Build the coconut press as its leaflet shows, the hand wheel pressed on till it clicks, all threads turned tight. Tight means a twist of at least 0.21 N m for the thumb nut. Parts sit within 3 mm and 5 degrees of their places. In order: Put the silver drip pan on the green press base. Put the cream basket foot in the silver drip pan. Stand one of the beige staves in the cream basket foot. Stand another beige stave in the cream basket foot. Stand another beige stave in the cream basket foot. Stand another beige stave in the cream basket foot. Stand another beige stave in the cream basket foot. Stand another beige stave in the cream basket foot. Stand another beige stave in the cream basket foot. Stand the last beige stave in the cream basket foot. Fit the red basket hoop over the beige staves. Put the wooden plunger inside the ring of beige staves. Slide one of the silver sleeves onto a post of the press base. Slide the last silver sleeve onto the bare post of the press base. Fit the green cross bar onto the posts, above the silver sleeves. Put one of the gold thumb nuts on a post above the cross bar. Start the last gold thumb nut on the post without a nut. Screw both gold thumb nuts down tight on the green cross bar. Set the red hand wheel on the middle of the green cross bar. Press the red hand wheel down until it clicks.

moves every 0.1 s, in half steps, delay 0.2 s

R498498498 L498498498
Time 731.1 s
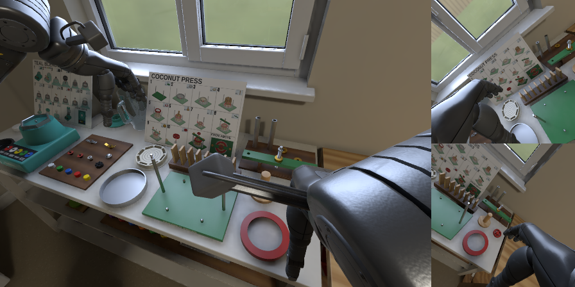C540 R523573284500600500534500594096t515488623i521606624m504606625r487607622l472604602e543569203 L443560350500600500466500406096t515512623i521394624m504394625r487393622l472396602e364548326

hold
Li501500500r500511501l500502501
Li502500500m501500500r500542494l502524507
Lm502500500r502564467l506554496
Li502500500r503552448l507561468
Lr502524456l504538454
Ll502512463
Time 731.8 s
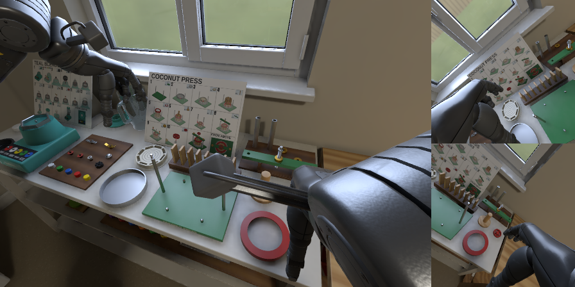C540 R523573284500600500534500594096t515488623i521606624m504606625r487607622l472604602e543569203 L443560350500600500466500406096t515512623i523395624m506394625r489457591l477450598e364548326

Lr500500495l500500483
Lr500499495l501500494
Rm500498500 Lr500499496
Ri498500500m500481499r500489501l500498501
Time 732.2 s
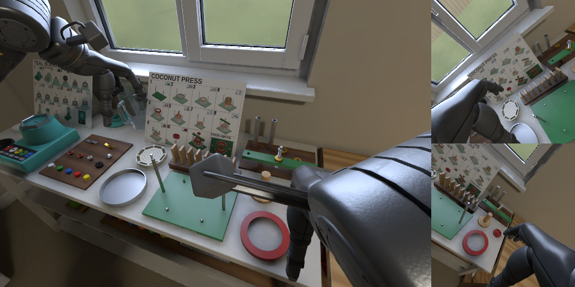C540 R523573284500600500534500594096t515488623i521606624m504606625r487607622l472604602e543569203 L443560350500600500466500406096t515512623i524395624m506394625r490460569l478461560e364548326

Ri496500500m500456485r500458494l502476507
Ri495500500m502445462r502437467l506446496
Rm502458456r503449447l507439468
Ri498500500m502482468r502476456l505461455
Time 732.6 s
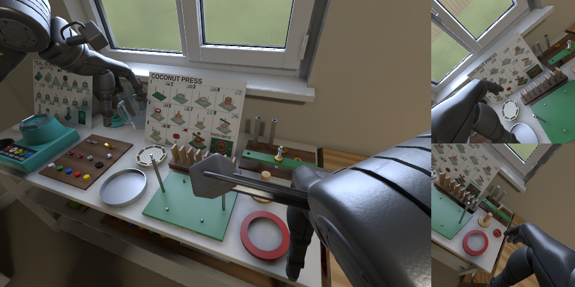C540 R523573284500600500534500594086t515488623i518605624m504573618r487578620l473590608e543569203 L443560350500600500466500406096t515512623i524395624m506394625r490460567l479461559e364548326

Rr501496479l501489465
Rm500499494l500501483
Rm500500496r500500498
Rr500501496l501500497 B504498500
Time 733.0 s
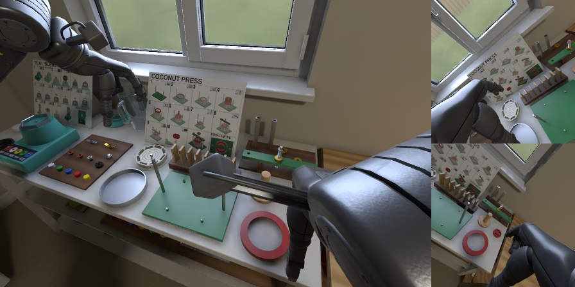C540 R523573284500600500534500594072t515488623i516605624m506544578r490539570l478539564e543569203 L443560350500600500466500406096t515512623i524395624m506394625r490460567l479461559e364548326

B514493500
Rr500500498 B527486500
Rr500500499 B540480499
B549475499
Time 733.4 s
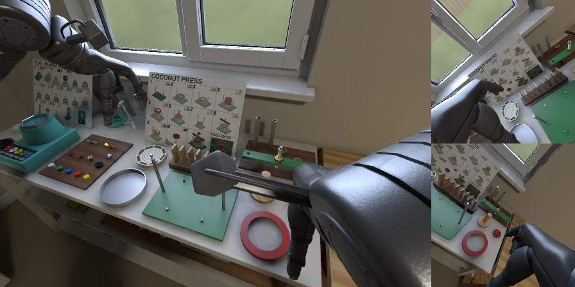C540 R525572286500600500534500594072t515488623i516605624m506544575r490540567l479539560e548569207 L444559352500600500466500406096t515512623i524395624m506394625r490460567l479461559e369548330

B553473499
B552474499
B547476499
B539480499
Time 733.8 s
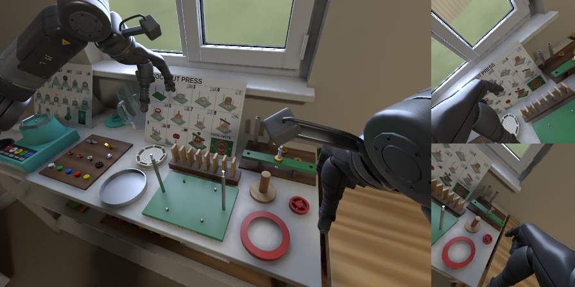C540 R543573303500600500535501594072t515488623i516605624m506544575r490540566l479539560e565569224 L463560369499600500466499406096t515512623i524395624m506394625r490460567l479461559e387548346

B527486500
R493494495 B514493500
hold
hold
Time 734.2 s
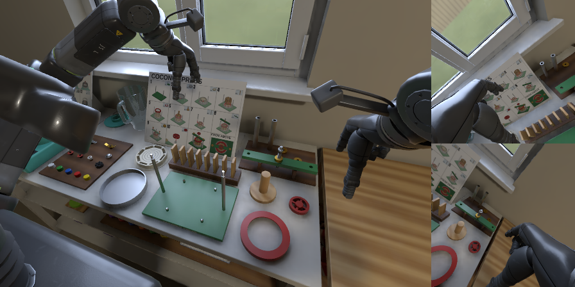C540 R556573313500600500535501594072t515488623i516605624m506544575r490540566l479539560e576569233 L476560380499600500465499406096t515512623i524395624m506394625r490460567l479461559e396548356

hold
hold
hold
hold
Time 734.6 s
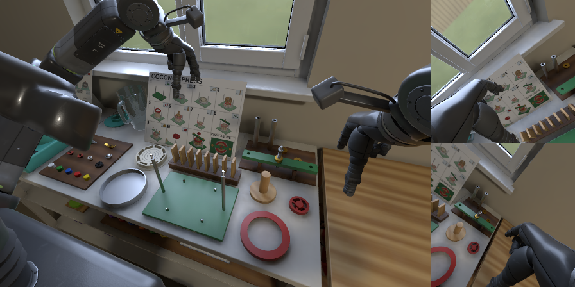C540 R555572313500600500535500594072t515488623i516605624m506544575r490540566l479539560e575569233 L475559379500600500465500406096t515512623i524395624m506394625r490460567l479461559e397548356

hold
hold
hold
hold
